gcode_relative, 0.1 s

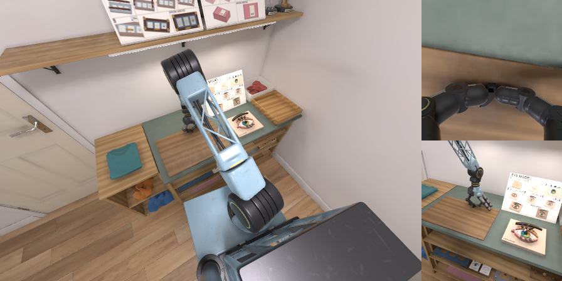R 774 50 16, 0 0 -100, 26 -97 0, 8, tips 0 -17 158, 30 122 160, 0 14 160, -30 124 157. Camera 9 177 903, 55 -21 -81, -36 -93 0

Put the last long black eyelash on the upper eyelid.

G91 G1 X0.0 Y0.0 Z0.9 A0.0 B0.0 C0.0 S6.7
M100 (thumb) 0.0 -1.8 -0.4
